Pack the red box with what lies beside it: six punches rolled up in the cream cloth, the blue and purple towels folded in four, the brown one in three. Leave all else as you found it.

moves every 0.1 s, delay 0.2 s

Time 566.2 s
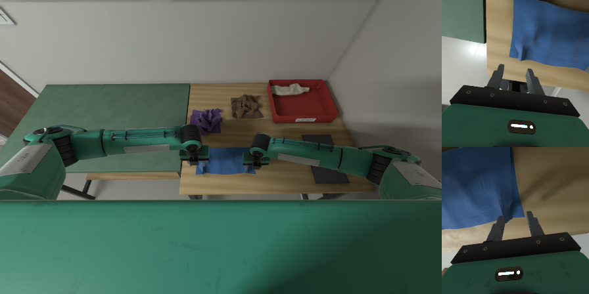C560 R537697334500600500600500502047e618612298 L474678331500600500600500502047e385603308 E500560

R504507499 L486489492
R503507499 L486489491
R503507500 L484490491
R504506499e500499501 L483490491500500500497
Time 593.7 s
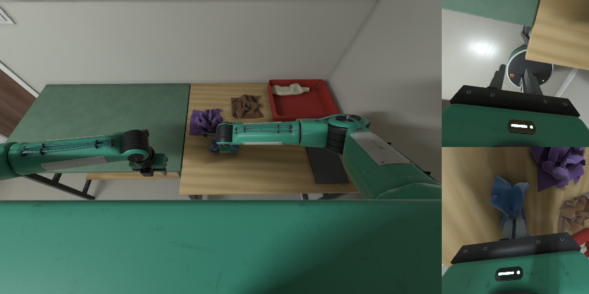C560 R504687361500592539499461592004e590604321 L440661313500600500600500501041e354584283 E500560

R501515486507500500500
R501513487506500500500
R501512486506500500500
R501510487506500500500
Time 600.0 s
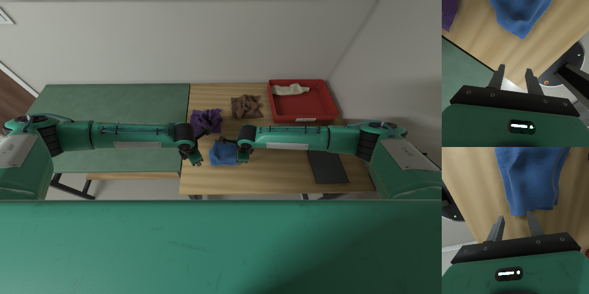C560 R519689342491599507499492600047e608602313 L474675335508599508547503412044e383594311 E500560

R499504500500500501500 L515513506502516499500
R499504499500500502500 L515513506502515499500
R499504499 L513513505502515500500
R499503499 L513513504502514500500
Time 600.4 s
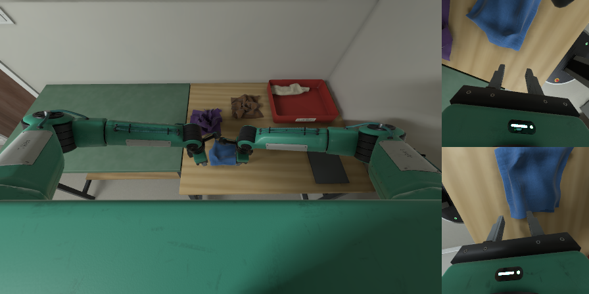C560 R519691343489599507499493600047e608604312 L481680338511599507527504404044e389595315 E500560

R498502499500499501500 L512513504502513499500
R499503499 L510513503501508499500
R500503499500500501500 L510513503500503500500
R499502499 L509512502
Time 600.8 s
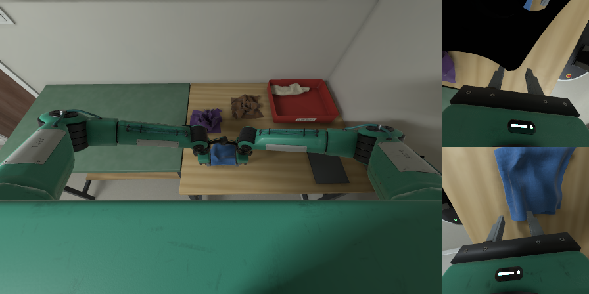C560 R518693343487599507499493600047e608604312 L487687341513599507503507400044e395597318 E500560

L508511501
L505507500
hold
R500499499
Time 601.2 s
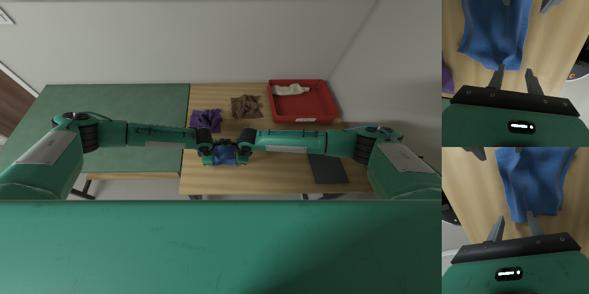C560 R518694343486599507499493600047e607605311 L491693342513599507501507400044e401600318 E500560

hold
R500500499
R499502499 L500501500
R499504499 L501503500
R499505499 L501505499
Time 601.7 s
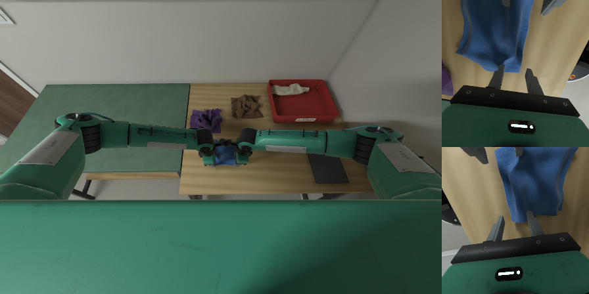C560 R518694343486599507499493600047e608605311 L491694342513599507501507400044e401601318 E500560

R499505499 L501505499
R498505499 L501505499
R498505499 L501504499
R498505499 L501504499
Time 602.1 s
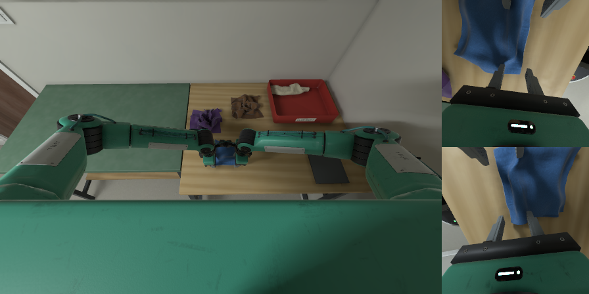C560 R518696343486599507499493600047e607606311 L492696342513599507501507400044e402602318 E500560

R498505499 L501504499
R499505499 L501505499
R499504500e497500502 L501505500
R499504500e496500502 L501504500
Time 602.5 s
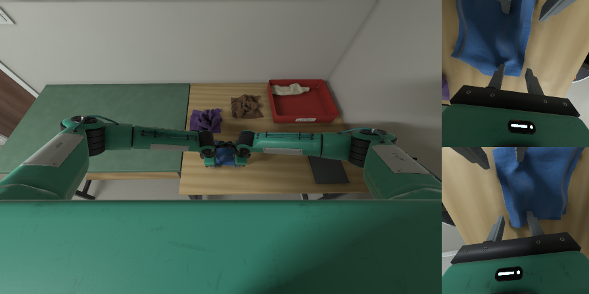C560 R517699343486599507499493600047e605608311 L492698342513599507501507400044e403603318 E500560

R498505500e496501501 L501504499
R499504499 L501504499
hold
hold
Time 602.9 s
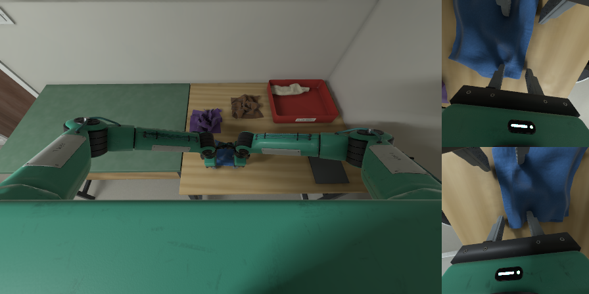C560 R516701343486599507499493600047e604608311 L493700343513599507501507400044e404604317 E500560

hold
hold
hold
R499499499
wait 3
R499500499
L500500499
R499501500 L500501499
